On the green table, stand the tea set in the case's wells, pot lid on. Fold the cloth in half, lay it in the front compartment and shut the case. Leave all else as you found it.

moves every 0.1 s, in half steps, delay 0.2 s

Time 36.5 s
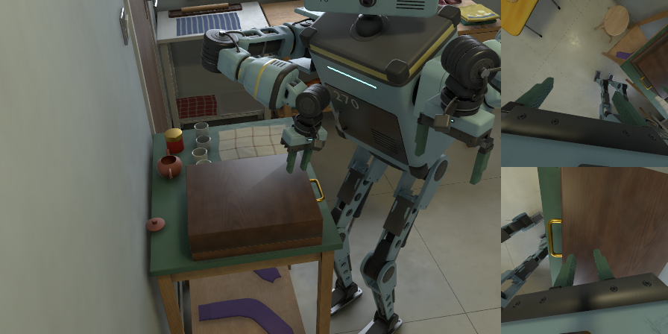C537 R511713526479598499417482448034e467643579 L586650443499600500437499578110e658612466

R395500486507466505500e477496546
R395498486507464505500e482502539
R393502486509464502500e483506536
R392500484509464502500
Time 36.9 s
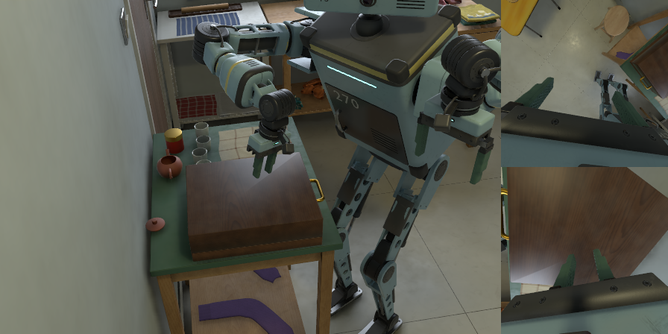C537 R490713523477597499431484430034e462644589 L586651444499600500437499578110e658612466

R395504488509464504500
R395504486507464505500
R394502484507464505500
R394504484507464503500
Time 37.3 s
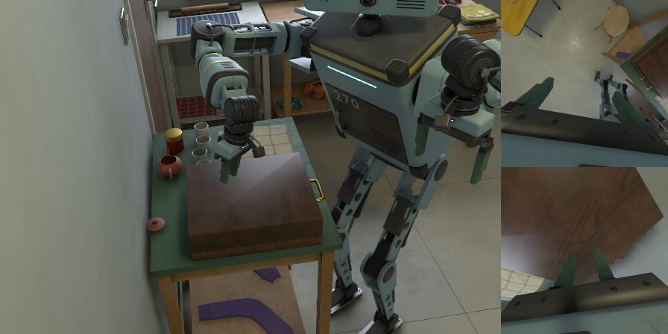C537 R464713520475597499455488411034e460645594 L586650443499600500437499578110e658612466

R395504486507464503500
R397508487507464505500
R403514486507464505500
R415530485507462505500
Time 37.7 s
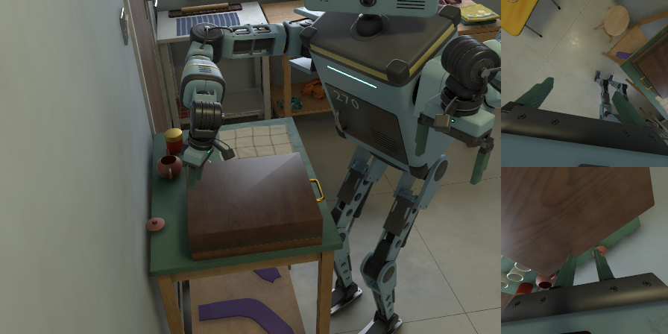C537 R443714518474596498477492403034e459648595 L586650443499600500437499578110e658612466

R430544488507464505500
R449556490507468503500
R466554493507474503500
R485534495
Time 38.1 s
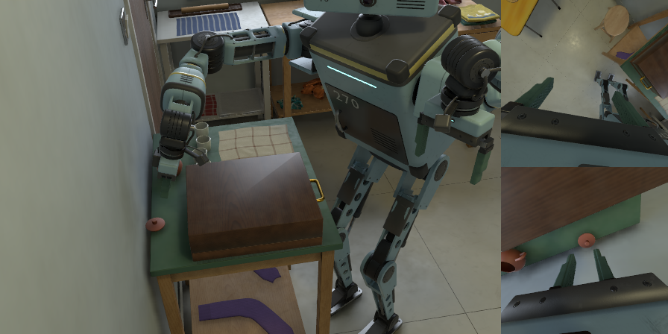C537 R426721516472596497504498400034e460655591 L586650443499600500437499578110e658612466

R496512499500496502500
hold
hold
hold
